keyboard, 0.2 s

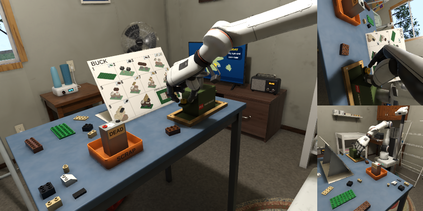R 75 300 794, 11 86 49, -98 0 22, 16, tips 21 40 176, 22 94 178, 9 61 103, -14 57 93, -31 57 82. Base. Camera 398, -3 37 93, 100 9 0

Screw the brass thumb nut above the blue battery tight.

> d1 w1 q8 x1 middle 0 0 1
